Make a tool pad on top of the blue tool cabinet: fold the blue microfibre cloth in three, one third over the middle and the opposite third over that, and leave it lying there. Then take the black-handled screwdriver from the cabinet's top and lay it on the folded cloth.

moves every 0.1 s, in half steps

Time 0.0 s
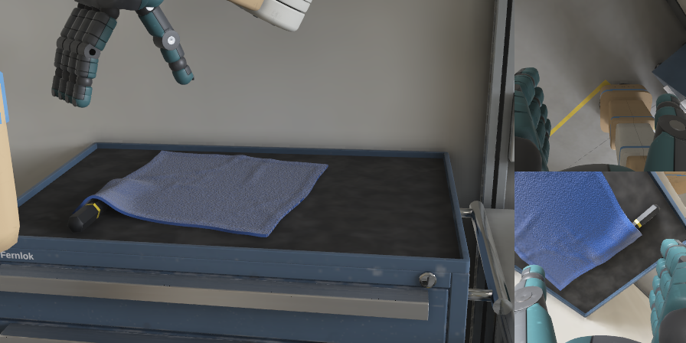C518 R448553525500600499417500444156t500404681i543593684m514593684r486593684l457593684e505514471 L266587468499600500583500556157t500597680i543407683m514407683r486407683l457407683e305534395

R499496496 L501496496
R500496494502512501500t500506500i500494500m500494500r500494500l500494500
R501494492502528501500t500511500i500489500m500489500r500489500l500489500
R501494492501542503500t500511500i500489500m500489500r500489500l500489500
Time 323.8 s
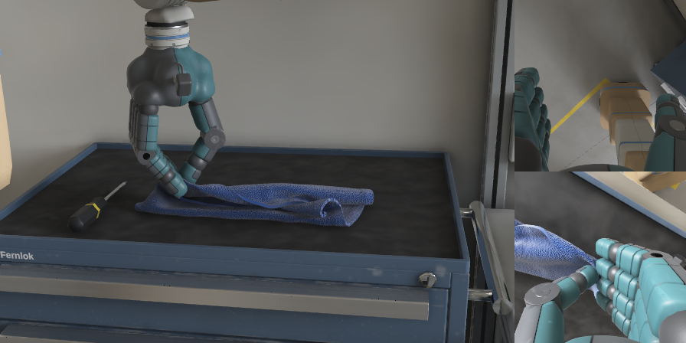C518 R467581498500600499403500474000t500484680i543505683m514505683r486505683l457505683e529503443 L266576468499600500583500556157t500597680i543407683m514407683r486407683l457407683e305523395

R500492542503504499500
R501494551500504500500
R501496553500504500500
R501498551503502499500
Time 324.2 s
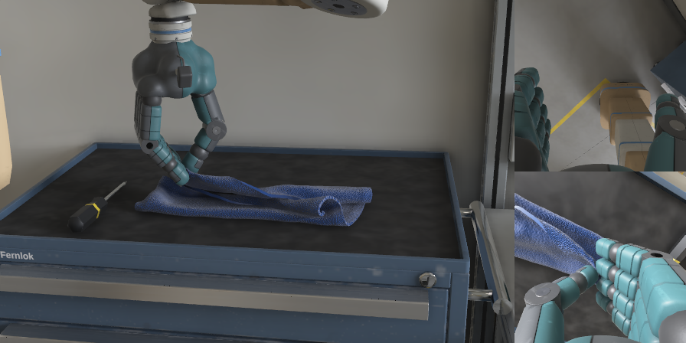C518 R467581511500600500403500477000t500484680i543505683m514505683r486505683l457505683e523509448 L266576468499600500583500556157t500597680i543407683m514407683r486407683l457407683e305523395

R501500547503498499500
R500500542
R500500536503496499500
R499498521
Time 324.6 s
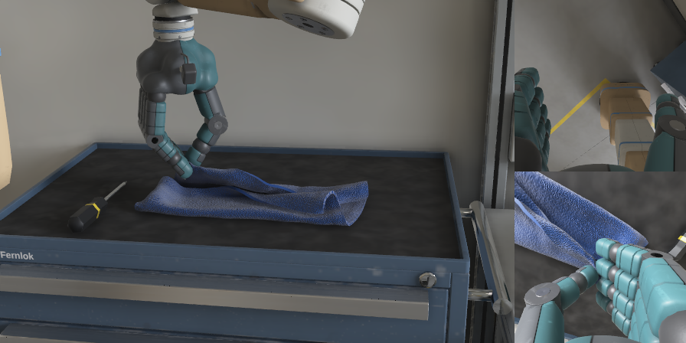C518 R467582521500600500403501474000t500484680i543505683m514505683r486505683l457505683e517514452 L266576468499600500583500556157t500597680i543407683m514407683r486407683l457407683e305523394

hold
R501496496
hold
hold
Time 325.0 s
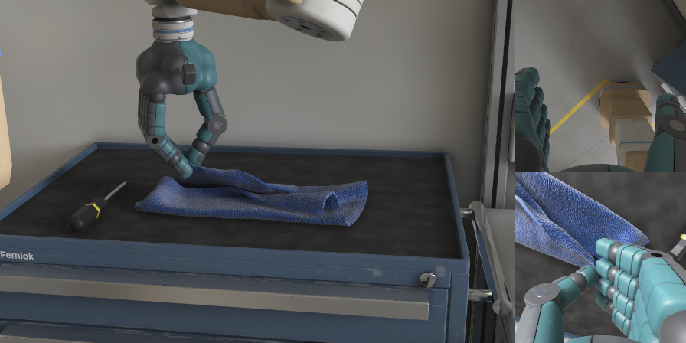C518 R467582521501600501403501474000t500484680i543505683m514505683r486505683l457505683e516515452 L266576468499600500583500556157t500597680i543407683m514407683r486407683l457407683e305523394

hold
hold
R504496512500498500500
R509498524500496500500
R509498530499494502500
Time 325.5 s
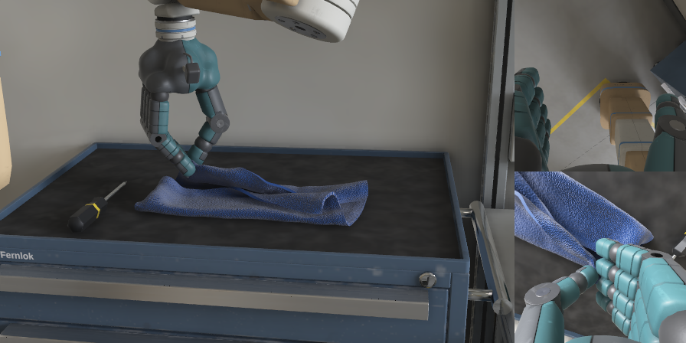C518 R468582524501600501404501472000t500484680i543505683m514505683r486505683l457505683e515516454 L266576468499600500583500556157t500597680i543407683m514407683r486407683l457407683e305523394

R508498532500494500500
R509498530500494500500
R509498524500494500500
R504496512
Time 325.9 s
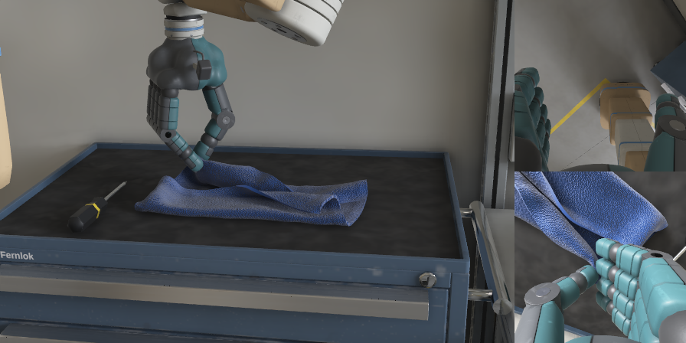C518 R470583531500600500405499468000t500484680i543505683m514505683r486505683l457505683e510517458 L266576468499600500583500556157t500597680i543407683m514407683r486407683l457407683e305523394

hold
hold
hold
R501494496
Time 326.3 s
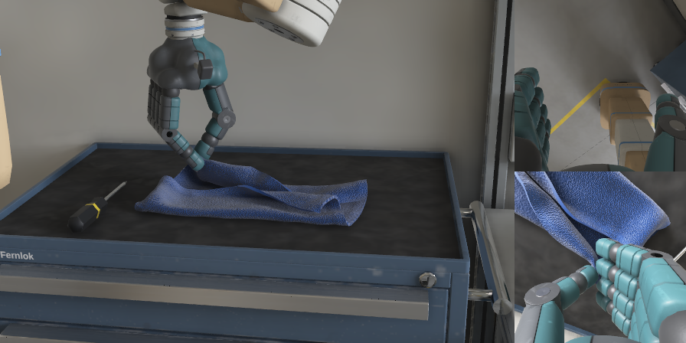C518 R470583532500600500405500467000t500484680i543505683m514505683r486505683l457505683e510517458 L266576468499600500583500556157t500597680i543407683m514407683r486407683l457407683e305523394

hold
hold
R491494482502496501500
R482494466502492501500
R480494461501492498500
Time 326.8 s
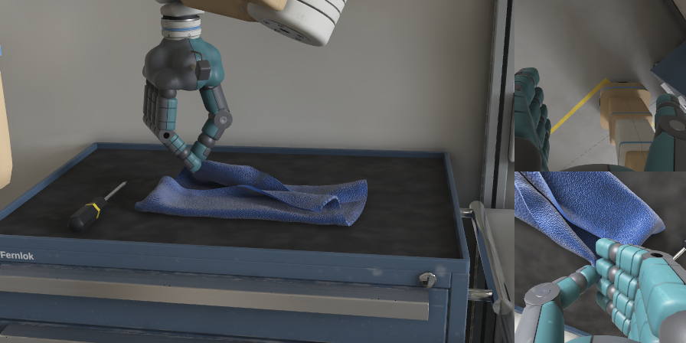C518 R468583529500600501406500465000t500484680i543505683m514505683r486505683l457505683e512517456 L266576468499600500583500556157t500597680i543407683m514407683r486407683l457407683e305523394

R480496461500490500500
R479500463500490500500
R480504466500492500500
R481506468500492500500
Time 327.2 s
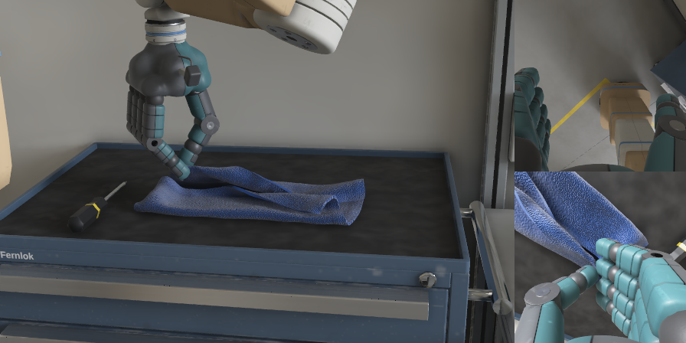C518 R464583522500600501409501458000t500484680i543505683m514505683r486505683l457505683e513519453 L266576468500600500583500556157t500597680i543407683m514407683r486407683l457407683e305523394

R484506471499492502500
R489502482499494502500
hold
hold
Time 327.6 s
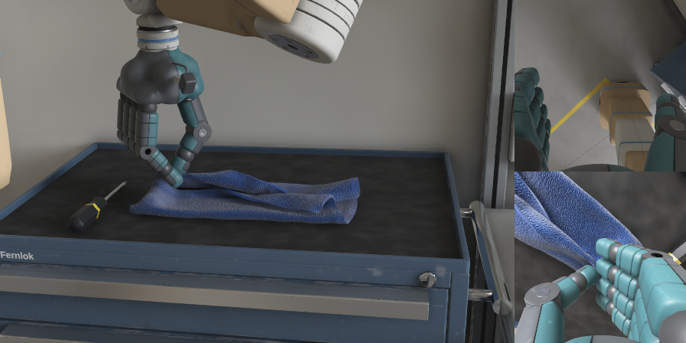C518 R461585518500600501411500454000t500484680i543505683m514505683r486505683l457505683e513520451 L266576468499600500583500556157t500597680i543407683m514407683r486407683l457407683e305523394

R501496496
hold
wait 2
R499494496t500526486i500491495m500490495r500490495l500491495
R499492497t500512493i500503498m500503498r500503498l500503498
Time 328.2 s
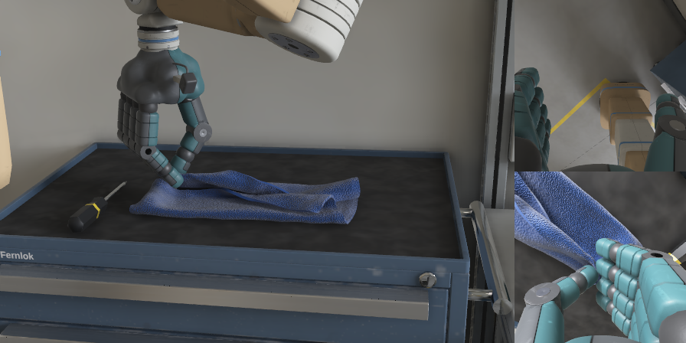C518 R462585518500600501411500455000t500484680i543505683m514505683r486505683l457505683e513520451 L266576468499600500583500556157t500597680i543407683m514407683r486407683l457407683e305523394

R501490498t500492499i500519500m500519500r500519500l500519500
Rt500481501i500525501m500525501r500525501l500526501
R501492496t500477502i500521501m500524501r500524501
R499490496t500483502i500513501m500514501r500514501
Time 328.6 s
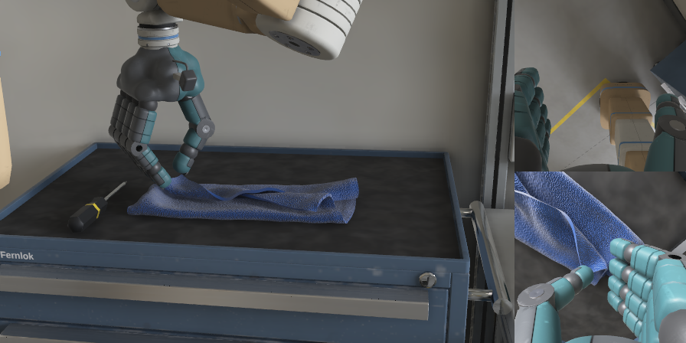C518 R462584518499600501411500454028t500473679i543527683m514527683r486527683l457527683e514520451 L266576468499600500583500556157t500597680i543407683m514407683r486407683l457407683e305523394

R499490496t500491501m500506500r500506500l500505500
R501488498m500502500r500502500
R503468499
R506448500
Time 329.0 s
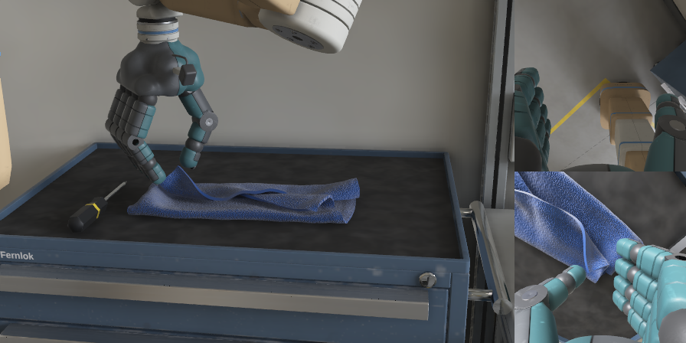C518 R462581518500600501411500454041t500465680i543532684m514532684r486532684l457532684e515517452 L266576468499600500583500556157t500597680i543407683m514407683r486407683l457407683e305523394

R513444505
R519452507
R514470503
R507488498
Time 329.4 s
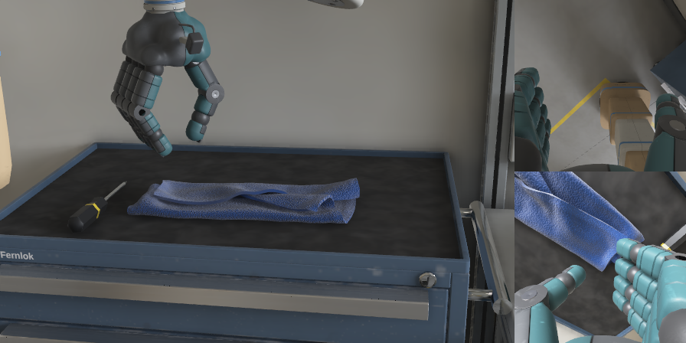C518 R465572520500600501411500454042t500465680i543532684m514532684r486532684l457532684e519507455 L266576468499600500583500556157t500597680i543407683m514407683r486407683l457407683e305523394

hold
hold
R508496494501498498500t500497500i500503500m500503500r500503500l500503500
R518494491501494498500t500492500i500508500m500508500r500508500l500508500
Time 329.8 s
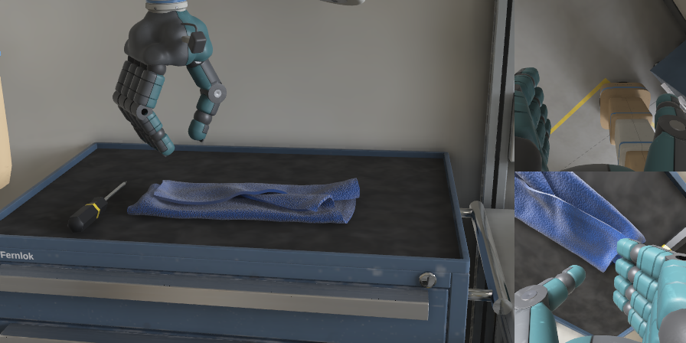C518 R465572519500600501411500454042t500465680i543533684m514533684r486533684l457533684e520506455 L266577468500600500583500556157t500597680i543407683m514407683r486407683l457407683e305523394

R525492490500492500500t500486500i500513500m500513500r500513500l500513500
R529492489500490500500t500482500i500517500m500517500r500517500l500517500
R534492488500490500500t500480500i500518500m500518500r500518500l500518500
R534492488502490501500t500479500i500519500m500519500r500519500l500519500
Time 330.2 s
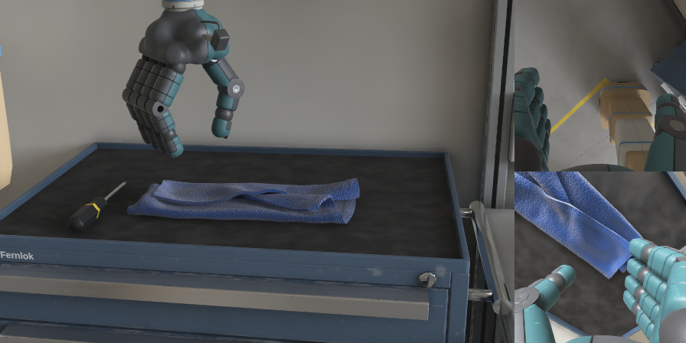C518 R472571518500600500415500447079t500447681i543552684m514552684r486552684l457552684e524498453 L266576468500600500583500556157t500597680i543407683m514407683r486407683l457407683e305523394

R534492486502488501500t500479500i500519500m500519500r500519500l500519500
R534492486500488500500t500478500i500519500m500519500r500519500l500519500
R536490487500488500500t500478500i500518500m500518500r500518500l500518500
R536490487500488500500t500481500i500515500m500515500r500515500l500515500
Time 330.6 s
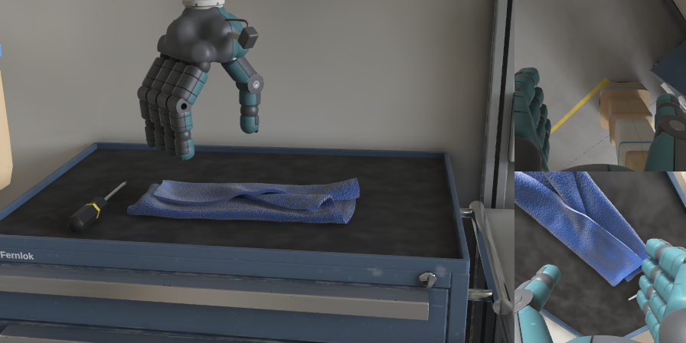C518 R479571516500600501420500440119t500427681i543572684m514572684r486572684l457572684e529485451 L266576468500600500583500556157t500597680i543407683m514407683r486407683l457407683e305523394

R536492487500490500500t500483499i500513499m500513499r500513499l500513499
R536492487501490498500i500510499m500510499r500510499l500510499
R536492487501488498500
R534492486500488500500i500503500m500503500r500503500l500503500
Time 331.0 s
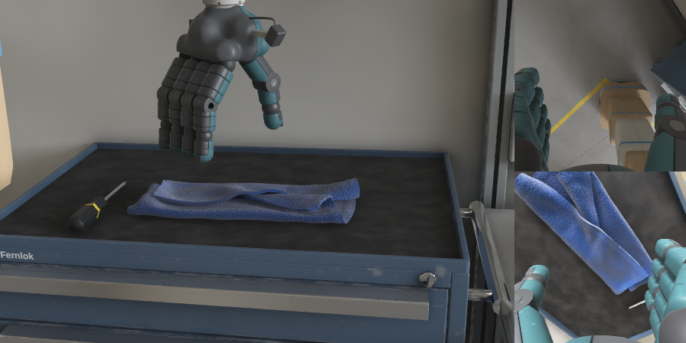C518 R487570514500600501426501433149t500411680i543586683m514586683r486586683l457586683e531472450 L266576468500600500583500556157t500597680i543407683m514407683r486407683l457407683e305523394

R532494486498490499500
R532494486495490496500
R532494486493490495500
R532496486492490497500
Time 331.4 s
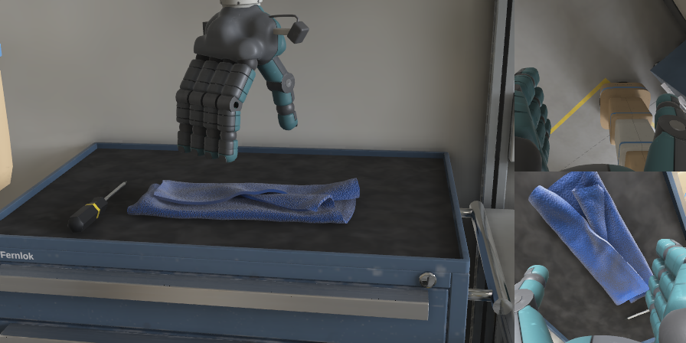C518 R494571512502600497432499427150t500410680i543586684m514586684r486586684l457586684e530466450 L266576468499600500583500556157t500597680i543407683m514407683r486407683l457407683e305523394

R532498486494490498500
R533500484495490496500
R531498483495490496500
R531498485496492499500
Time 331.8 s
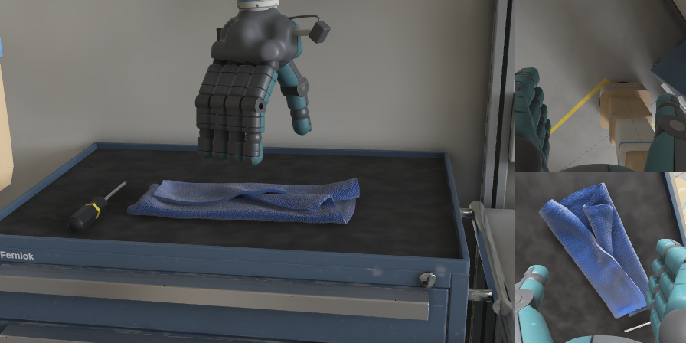C518 R501572510504600492438496422150t500410680i543586684m514586684r486586684l457586684e530465449 L266576468499600500583500556157t500597680i543407683m514407683r486407683l457407683e305523394

R531500485496492501500
R532500486496490501500
R531500485496490501500
R532500486496490499500
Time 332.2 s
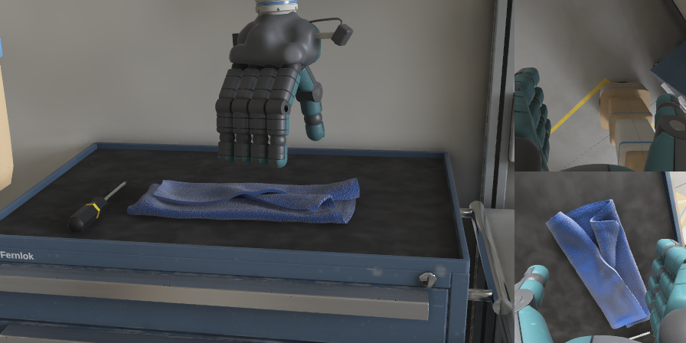C518 R507574509504599489444493418150t500410680i543586684m514586684r486586684l457586684e531465449 L266576468500600500583500556157t500597680i543407683m514407683r486407683l457407683e305523394

R531502485497490501500
R531502485497490501500
R531500485497492501500
R528500486497492501500
